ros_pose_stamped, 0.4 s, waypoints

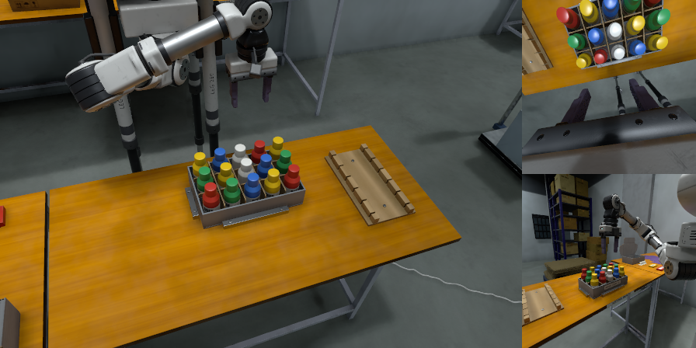R 523 155 246, 1 1 -100, -1 -100 -1, 70. Base. Camera 1255 -124 824, -62 28 -73, 34 94 6
pose: {position: {x: 0.5225, y: 0.1548, z: 0.2463}, orientation: {x: -1.000, y: 0.005, z: -0.003, w: 0.007}}
gripper: {position: 0.0704}
base: {forward: 0.0000, left: 0.0000, turn_left: 0.000}

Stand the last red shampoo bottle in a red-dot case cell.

finished: true
